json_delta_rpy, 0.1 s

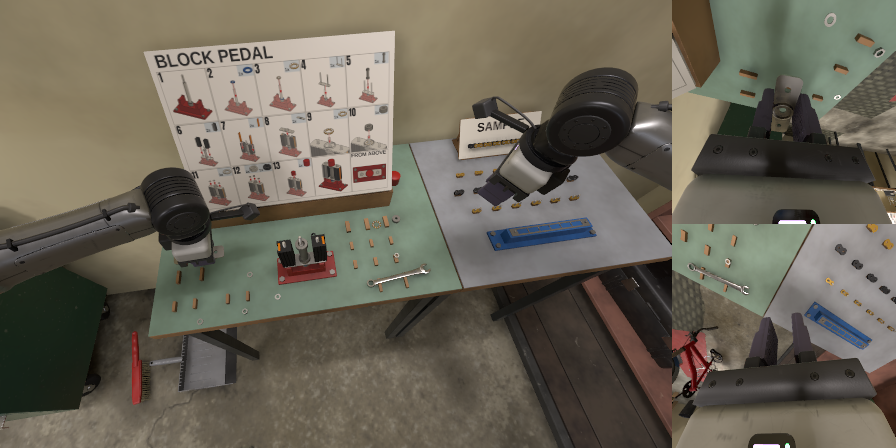R 482 -317 203, 13 11 -98, 67 -75 0, 21. L 496 209 84, 3 16 -99, -99 -11 -5, 26. Base. Head -8 60. Camera 226 -9 603, 49 -7 -87, -14 -99 0

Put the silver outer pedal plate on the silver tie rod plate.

{"left": {"position": {"x": -1.9, "y": -10.7, "z": 13.1}, "rotation": {"roll": -0.4, "pitch": 0.0, "yaw": -0.2}, "grip": 0.23}}
